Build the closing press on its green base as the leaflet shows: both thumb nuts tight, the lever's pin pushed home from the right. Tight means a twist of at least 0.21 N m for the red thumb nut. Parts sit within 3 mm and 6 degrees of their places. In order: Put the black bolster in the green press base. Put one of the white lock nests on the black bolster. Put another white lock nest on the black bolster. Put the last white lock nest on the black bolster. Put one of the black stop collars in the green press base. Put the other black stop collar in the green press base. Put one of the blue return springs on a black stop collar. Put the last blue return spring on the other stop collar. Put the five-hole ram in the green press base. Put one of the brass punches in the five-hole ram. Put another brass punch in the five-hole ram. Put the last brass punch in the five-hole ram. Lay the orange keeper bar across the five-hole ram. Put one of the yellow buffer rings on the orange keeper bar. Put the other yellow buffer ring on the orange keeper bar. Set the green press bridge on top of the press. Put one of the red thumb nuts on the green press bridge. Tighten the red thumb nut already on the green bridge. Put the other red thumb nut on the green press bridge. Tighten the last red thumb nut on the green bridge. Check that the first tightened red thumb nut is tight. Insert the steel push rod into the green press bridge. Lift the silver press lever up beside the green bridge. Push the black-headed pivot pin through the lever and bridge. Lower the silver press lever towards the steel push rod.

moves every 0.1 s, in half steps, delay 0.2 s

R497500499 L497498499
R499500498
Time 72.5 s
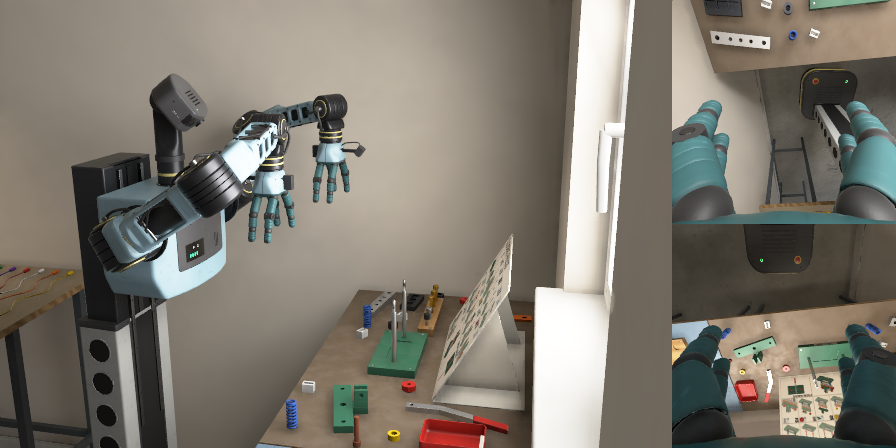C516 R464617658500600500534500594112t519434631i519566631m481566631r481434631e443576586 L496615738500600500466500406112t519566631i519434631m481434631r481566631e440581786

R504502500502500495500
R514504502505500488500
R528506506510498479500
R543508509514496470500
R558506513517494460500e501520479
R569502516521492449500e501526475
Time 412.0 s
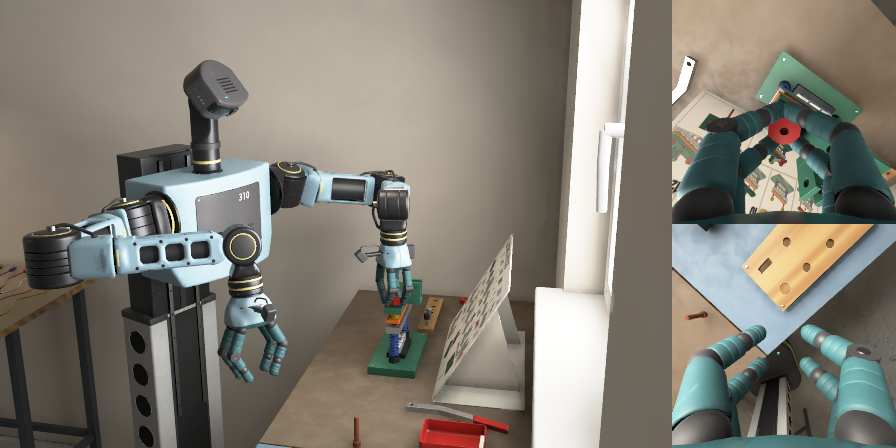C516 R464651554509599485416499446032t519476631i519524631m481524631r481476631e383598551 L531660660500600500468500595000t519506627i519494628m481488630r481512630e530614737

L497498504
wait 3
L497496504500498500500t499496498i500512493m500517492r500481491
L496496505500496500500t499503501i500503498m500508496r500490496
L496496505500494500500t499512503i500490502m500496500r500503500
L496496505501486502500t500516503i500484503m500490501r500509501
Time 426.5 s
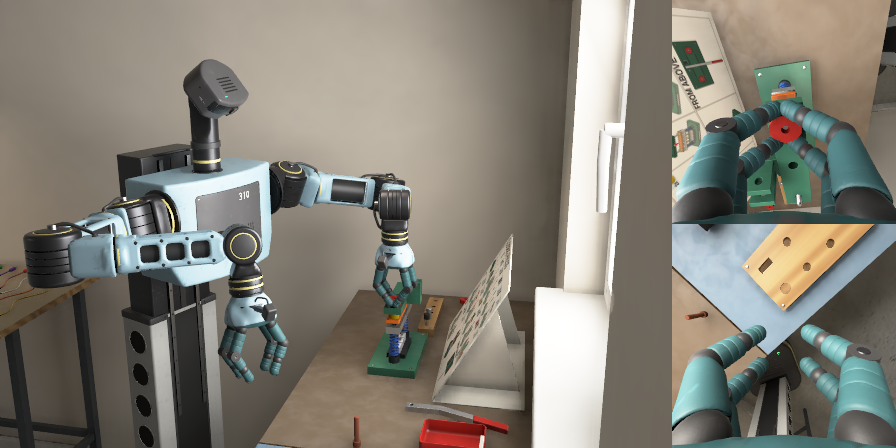C516 R464651555509598485416499446032t519476631i519524631m481524631r481476631e383598551 L531660660500600500409500542000t521504628i519491631m481492630r481511631e530616736

L496500500500522500500t498504502i500505499m500499500r500494498
L496500500500518500500r500495498
L494500501500516500500t498505502i500504499m500497501r500495499
L494500501500514500500r500495499
L494500501500514500500i500503499m500497501r500495499
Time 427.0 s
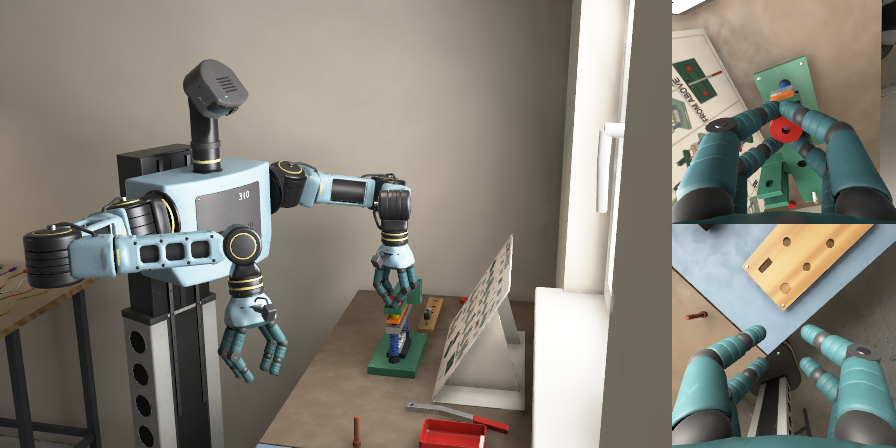C516 R464651554509598485416499446032t519476631i519524631m481524631r481476631e383598551 L531660660501600501417500556000t520503628i519490631m481492629r481513632e530616735

L496500500500512500500t498506502m500497501
L496500500500512500500r500496498
L496500500498512501500m500496501
L496500500498512501500r500496499
L496498500500514500500
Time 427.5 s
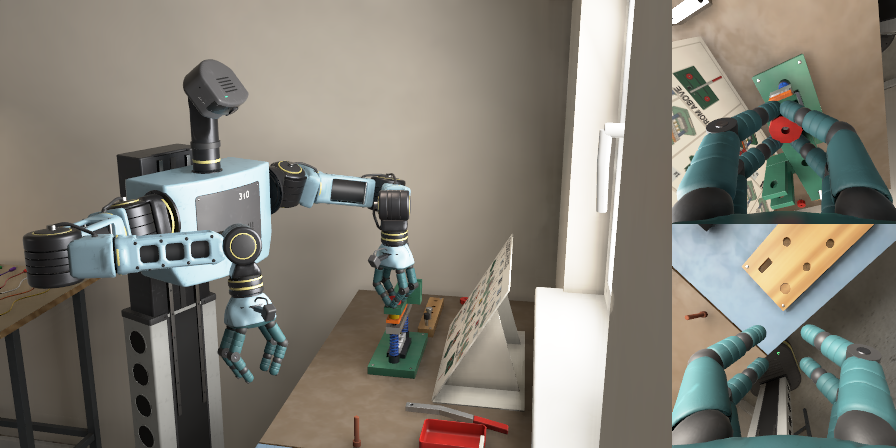C516 R464651554509598485416499446032t519476631i519524631m481524631r481476631e383598551 L531660660501600501422500562000t520504628i519490631m481492630r481514632e530616735

L496498500500514500500t498504502i500504499m500498501r500495499
L496500500500518500500
L496500502500524500500
L496500502500530500500i500503499m500497501
L496500500500532500500
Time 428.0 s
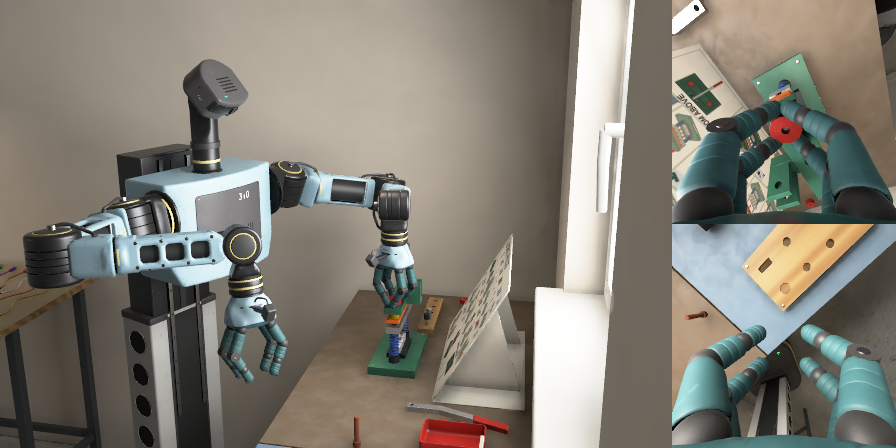C516 R464651554509598485416499446032t519476631i519524631m481524631r481476631e383598551 L531660660501600501427500568000t520504629i519490632m481491630r481514632e530616735

L496500500500534500500r500496499
L496500500498534501500t498505502
L496500500500528500500
hold
L498498501500500500500m500494502
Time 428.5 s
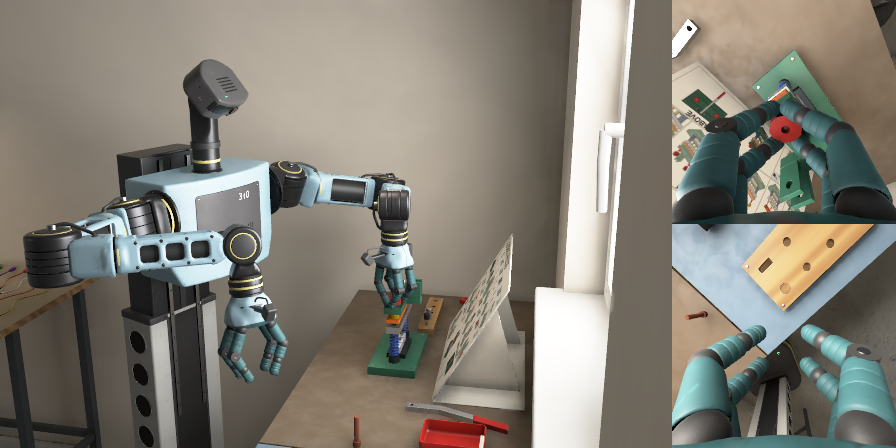C516 R464651555509598485416499446032t519476631i519524631m481524631r481476631e383598551 L531660660501600501442500581000t521504629i519489632m481494629r481514632e530616735

hold
hold
hold
Li500503499
hold
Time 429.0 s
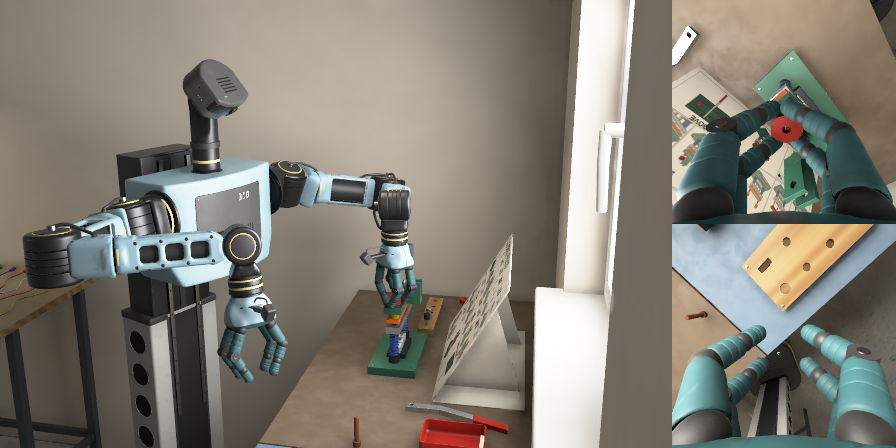C516 R464651554509598485416499446032t519476631i519524631m481524631r481476631e383598551 L531660660501600501444500583000t520505629i519489632m481490630r481514632e530616735

Lt499506501i500501499m500498500r500497498
Lt499511502i500495500m500494501r500502499
Lt499517502i500489499m500490500r500507499
Lt499516502i500487500m500490500r500508499
Lt499514501r500508499
L498500501t499506500i500495500r500504500
Lt499501500
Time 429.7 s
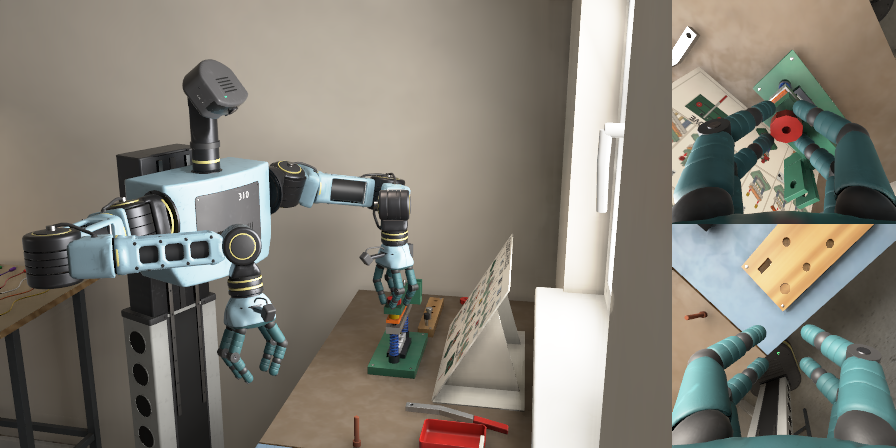C516 R464651554509598485416499446032t519476631i519524631m481524631r481476631e383598551 L531660660501600501445500583020t519519631i519482631m481480631r481519632e530616735

hold
L498482505
L501456511
L511434539500496500500
L525426579500492500500
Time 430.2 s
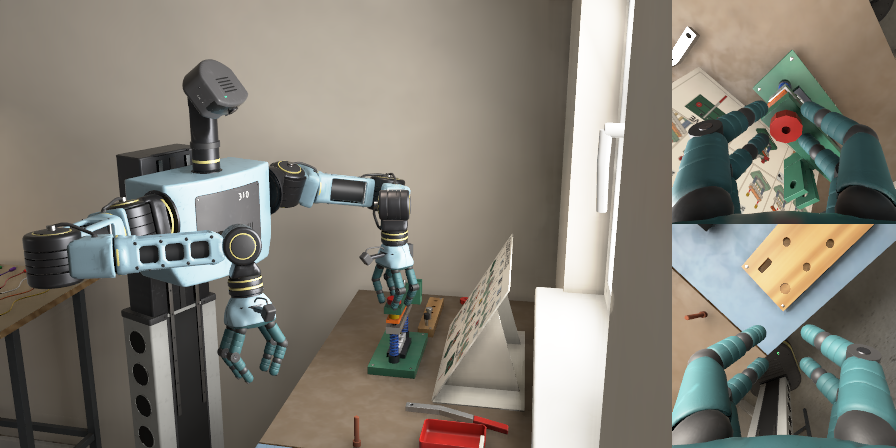C516 R464651554509599485416499446032t519476631i519524631m481524631r481476631e383598551 L531660660501600501445500583029t518523631i519477631m481477631r481523631e530616735

L547438613500474500500
L569458633500450500500
L585486638500430500500
L592510639500422500500
L591534637502426499500
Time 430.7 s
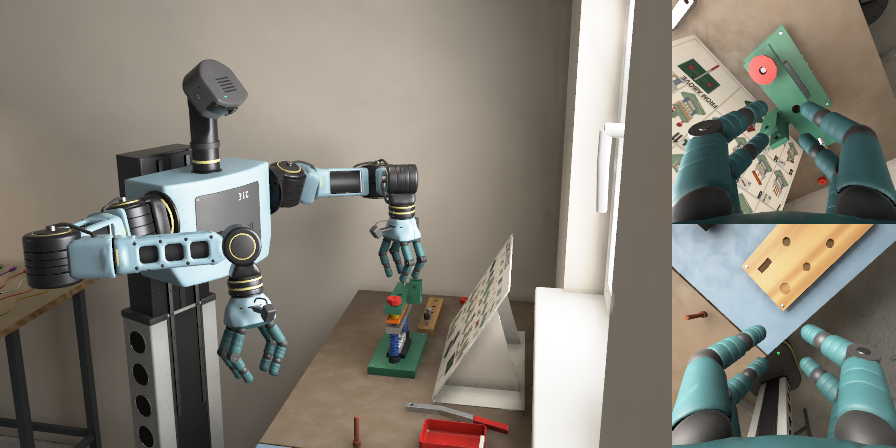C516 R464651554509599485416500446032t519476631i519524631m481524631r481476631e383598551 L538648675501600500435500576029t518523631i519477631m481477631r481523631e525609749

L587554637502436499500
L580568637502444499500
L575576637502450499500
L574580635501454497500
L574582635501454497500
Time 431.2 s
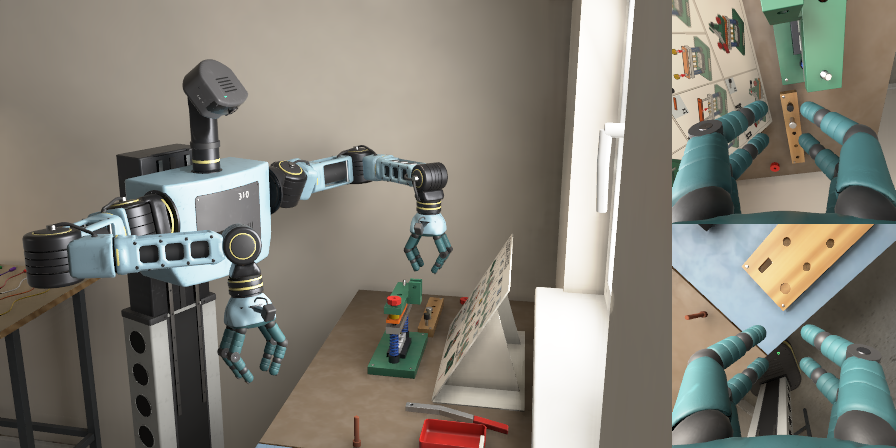C516 R464651554509598485416500446032t519476631i519524631m481524631r481476631e383598551 L556654702499600500407499537029t518523631i519477631m481477631r481523631e512602765

L574582635501454497500
L574582635501454497500
L574582635503454496500
L573584633503454496500
L571580630503456496500
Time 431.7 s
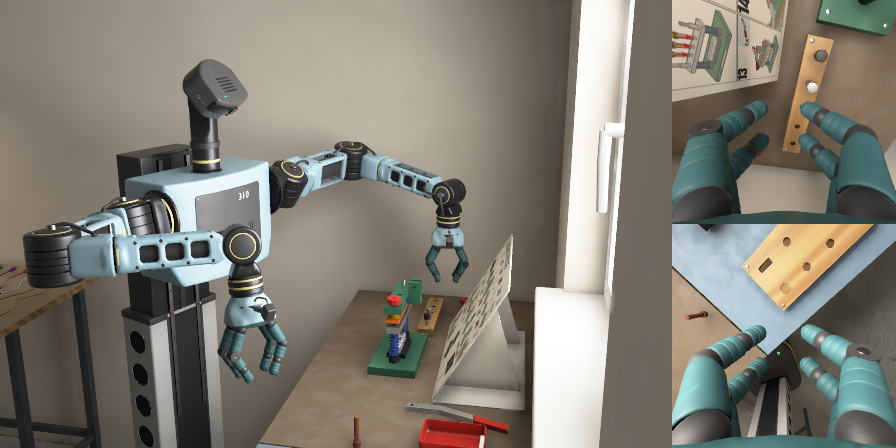C516 R464651554509598485416499446032t519476631i519524631m481524631r481476631e383598551 L571671729499600499400499505029t518523631i519477631m481477631r481523631e507600768

L566576623504458498500
L556564604503464496500
L542552582503472496500
L526534554503482496500
hold
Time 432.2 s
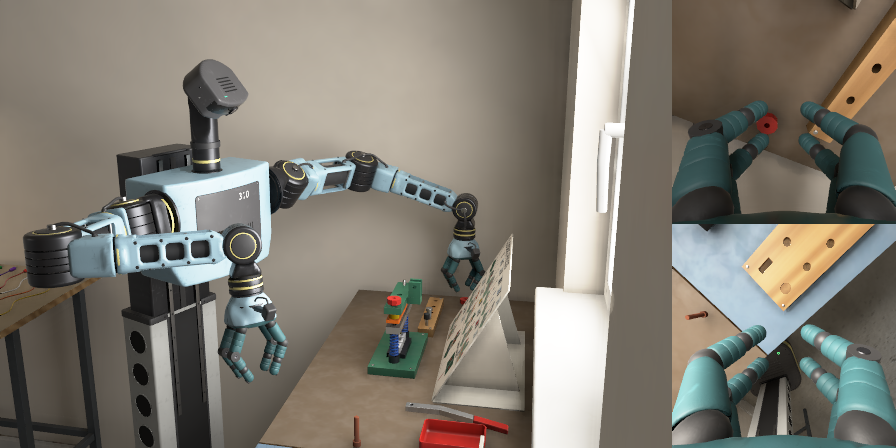C516 R464651555509598485416499446032t519476631i519524631m481524631r481476631e383598551 L586687754499600499403499475029t518523631i519477631m481477631r481523631e514607763

hold
L499502503
hold
hold
L496520502500504500500t500499500i500502500m500501500r500497500
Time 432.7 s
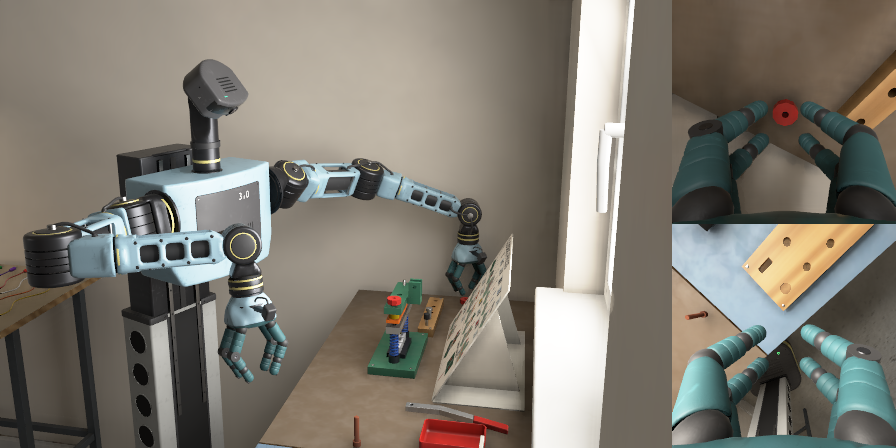C516 R464651555509598485416499446032t519476631i519524631m481524631r481476631e383598551 L589691761500600500406500467029t518523631i519477631m481477631r481523631e517611759

L495540503500510500500t500495499i500507498m500507499r500492498
L495550503500510500500t500499500i500501500m500501500r500499500
L496544500m500501500
L496530500
hold
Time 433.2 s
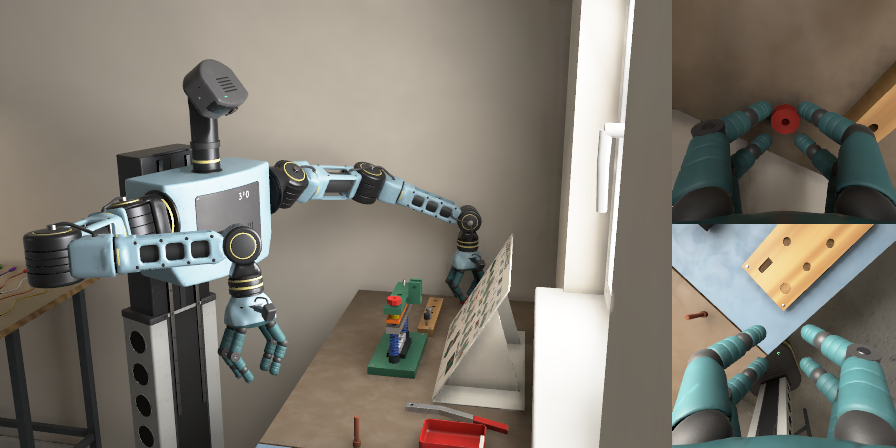C516 R464651555509598485416499446032t519476631i519524631m481524631r481476631e383598551 L589697761500600500404500471023t518520631i519481631m481480631r481519631e518613758

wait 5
L497496499
hold
hold
L497498499
hold
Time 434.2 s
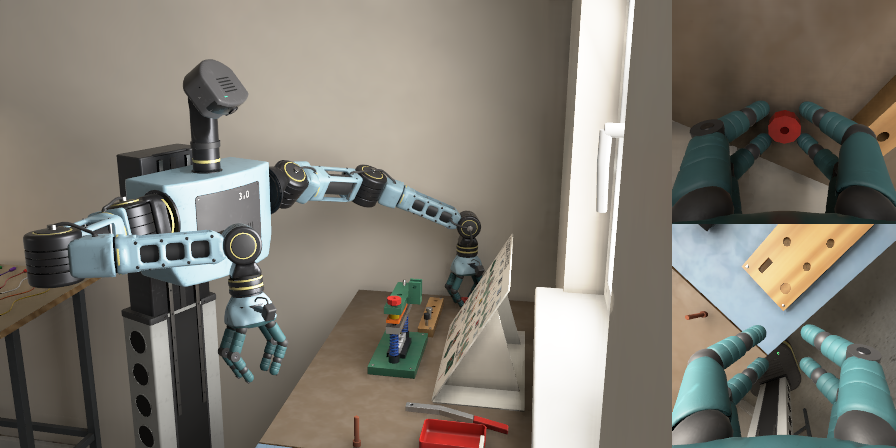C516 R464651555509598485416499446032t519476631i519524631m481524631r481476631e383598551 L589700761500600500404500472026t518522631i519479631m481479631r481522631e518615757

hold
L497498499t500495500i500505500m500504500r500494500
hold
Lt500495500i500506500m500504500
Lt500495500i500506500m500504500r500494500
Lt500495500i500505500m500504500
Lm500504500
Lt500498499i500504498m500503499r500496498
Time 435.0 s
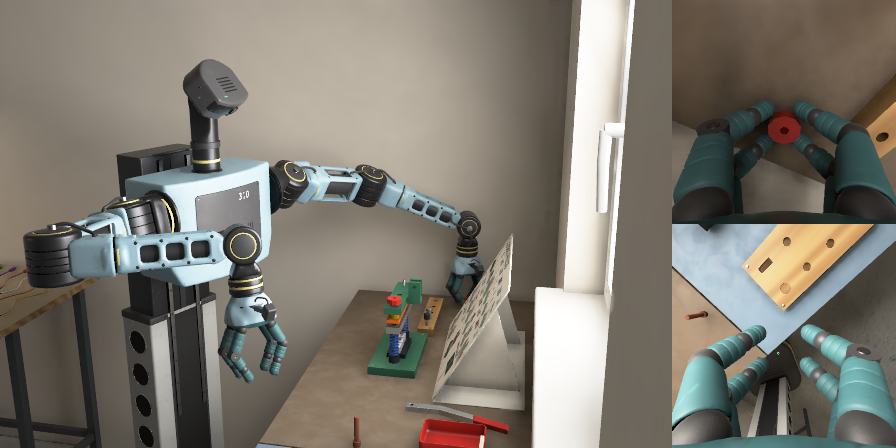C516 R464651555509598485416499446032t519476631i519524631m481524631r481476631e383598551 L589700761500600500404500472013t518515631i519485631m481484631r481515631e518615757

Lt500496498i500508496m500507497r500491496
L496484497500496500500t500495497i500510495m500509496r500490495
L491456491500490500500t500494497i500510496m500510496r500489495
L477432473500464500500t500492497i500513495m500513495r500486494
L456418446500428500500t500491496i500515493m500515493r500483492
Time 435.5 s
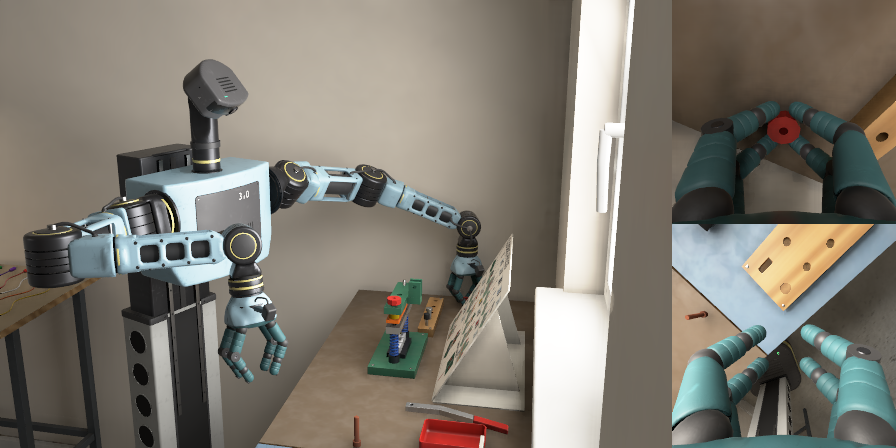C516 R464651555509598485416499446032t519476631i519524631m481524631r481476631e383598551 L589699761500600500404500471005t518511630i519490630m481487630r481512630e517614758

L439414421500394500500i500515492m500514493r500483492
L426412405500372500500t500494497i500514493m500512494r500485493
Re502498499 L421412399498360501500t500497499i500512495m500508497r500487494e452454538
L419414396498356501500i500510496m500505498r500488495
L419414396498356501500t500498500
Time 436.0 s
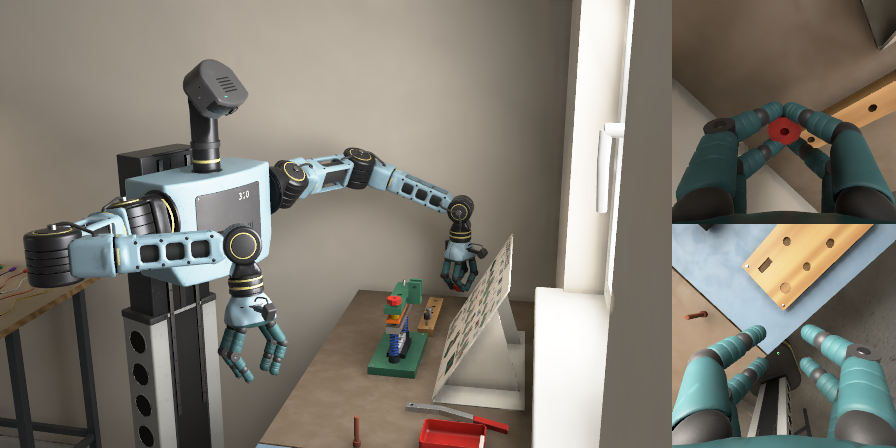C516 R464651555509598485416499446032t519476631i519524631m481524631r481476631e383598551 L581685750501600501430501429000t519506628i519492629m481494627r481510630e510603766

L417414396498356501500i500509496m500505498r500489496
L419412396498356501500t499499499i500508496m500504498r500490496
L419414396498354501500t499499499i500507497m500503499r500492496
L420416397497354504500t499500500i500505498m500502499r500493497
L424420400497354504500
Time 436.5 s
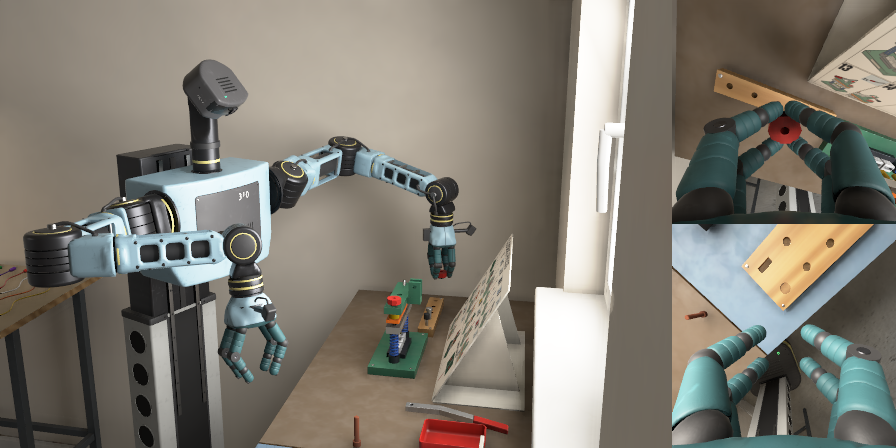C516 R464651555509599485416499446032t519476631i519524631m481524631r481476631e383597551 L566667729501600501522501402000t520508629i519491629m481492628r481510630e503597771

L430432408499356503500t499498499i500507497m500505498r500491496
L439448417499356503500
L450464425499356503500m500504498
L459480433498354501500
L468496442498356501500t499497499i500508496m500506498r500490496
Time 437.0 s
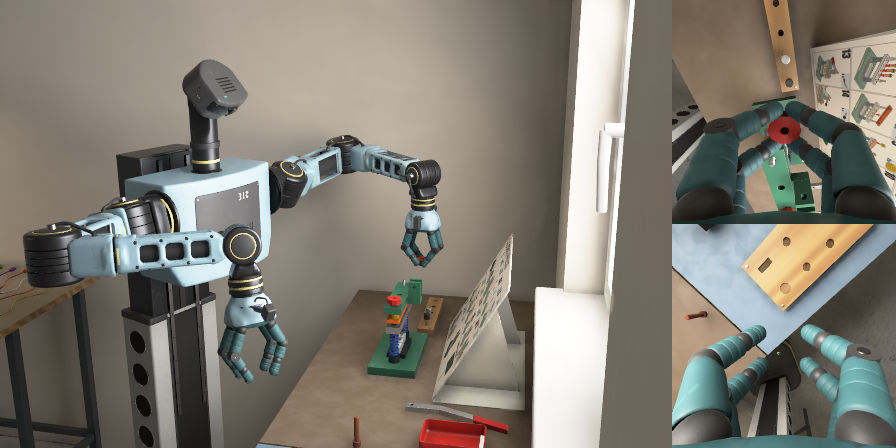C516 R464651554509598485416499446032t519476631i519524631m481524631r481476631e383597551 L550652708500600501597500476001t519509629i519491629m481491629r481510630e505597769

L476508449498356501500i500509496
L482516456498360501500m500507497r500489495
L486520460498366501500
L490518467498384501500m500506497r500490495
L491514473500408500500
